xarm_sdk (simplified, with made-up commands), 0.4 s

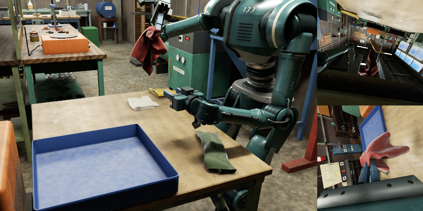R 428 -81 379, 41 64 -65, 0 -71 -70, 6. L 420 49 168, 10 -99 0, 99 10 -1, 44. Base. Camera 873 958 518, -37 -85 -37, -92 40 2
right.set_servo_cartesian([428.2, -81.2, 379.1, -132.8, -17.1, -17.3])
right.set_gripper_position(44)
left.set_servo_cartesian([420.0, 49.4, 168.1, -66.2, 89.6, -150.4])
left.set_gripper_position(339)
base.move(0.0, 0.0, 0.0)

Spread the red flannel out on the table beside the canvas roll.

right.set_servo_cartesian([428.0, -80.8, 379.6, -132.7, -17.1, -17.3])
right.set_gripper_position(41)
left.set_servo_cartesian([432.7, -8.0, 199.7, -101.3, 89.8, -189.4])
base.move(0.2, 0.0, 0.0)
